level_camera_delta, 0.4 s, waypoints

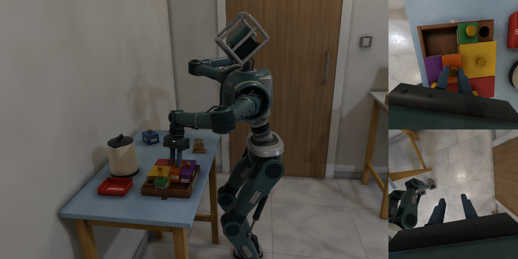R 243 555 2148, 0 100 0, 28 0 96, 37. L -123 645 1259, -10 98 -18, -86 0 51, 21. Base. Camera 745, -2 36 93, 100 6 0

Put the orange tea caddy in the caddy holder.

R500500500 L500515501500500500479 B500500500
